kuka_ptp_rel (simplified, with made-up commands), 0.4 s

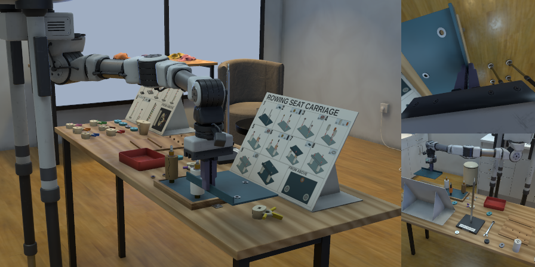R joints 58 92 97 44 84 88 -11, 361 -682 127, 1 1 -100, -100 2 -1, 5. Torso joints 595. Base. Camera -299 -1731 539, 51 83 -23, 85 -52 0

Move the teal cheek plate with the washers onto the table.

PTP_REL {A1 2.80, A2 -5.84, A3 1.99, A4 -5.33, A5 1.89, A6 -5.09, A7 2.14}
GRIP(0.2)
